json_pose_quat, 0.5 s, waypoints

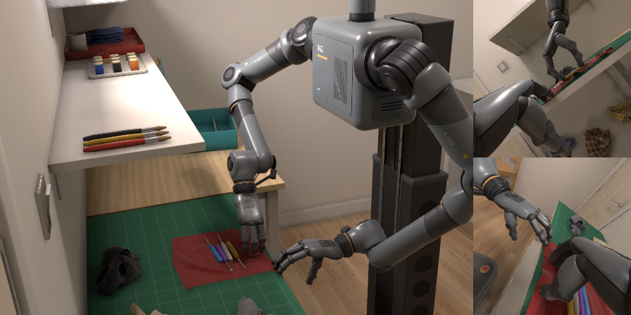R 352 -4 809, -2 0 -100, 20 98 -1, 48, tips 17 15 124, 26 79 124, 6 79 125, -15 79 121. L 284 97 758, 62 -7 -78, -78 7 -62, 96, tips 17 11 122, 29 -104 124, 6 -105 125, -18 -105 121. Base. Camera 732 1206 1581, -25 -89 -38, -95 29 -6
{"right": {"position": [0.352, -0.004, 0.809], "rotation": [0.009, -0.101, -0.995, 0.002], "gripper": 0.048, "thumb": [0.017, 0.015, 0.124], "index": [0.026, 0.079, 0.124], "middle": [0.006, 0.079, 0.125], "ring": [-0.015, 0.079, 0.121]}, "left": {"position": [0.284, 0.097, 0.758], "rotation": [0.215, -0.635, 0.699, -0.249], "gripper": 0.096, "thumb": [0.017, 0.011, 0.122], "index": [0.029, -0.104, 0.124], "middle": [0.006, -0.105, 0.125], "ring": [-0.018, -0.105, 0.121]}, "base": [0.000, 0.000, 0.000]}

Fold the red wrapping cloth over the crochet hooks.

{"right": {"position": [0.347, -0.001, 0.796], "rotation": [0.005, -0.093, -0.996, -0.001], "index": [0.027, 0.078, 0.124], "ring": [-0.016, 0.080, 0.121]}, "left": {"position": [0.284, 0.097, 0.757], "rotation": [0.213, -0.636, 0.699, -0.247], "index": [0.029, -0.107, 0.122], "middle": [0.006, -0.103, 0.124], "ring": [-0.017, -0.105, 0.121]}}
